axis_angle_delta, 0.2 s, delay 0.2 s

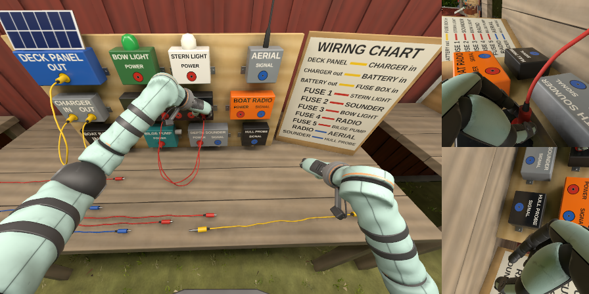R 471 -297 151, 50 -50 -71, 71 70 0, 12, tips 13 22 104, 13 57 105, 5 37 63. L 668 62 225, 64 5 -77, -3 100 5, 4, tips 18 -28 104, 14 -52 106, 6 -38 53. Base. Head 0 36. Camera 153 -2 560, 72 0 -70, 0 -100 0

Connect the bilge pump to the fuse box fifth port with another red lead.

right position: -0.1 0.0 0.1; rotation: -0.50 -0.85 -0.17 0.1; gripper: 1.2; thumb: 0.0 0.0 0.0; index: 0.0 0.0 0.0; middle: 0.0 0.0 -0.1
left position: -0.9 0.0 0.3; rotation: -1.00 -0.07 -0.01 2.3; gripper: 1.2; thumb: -0.3 0.6 0.0; index: -0.1 -0.6 -0.2; middle: 0.0 0.1 0.4
base: 0.0 0.0 0.0
head: -0.1 -0.1
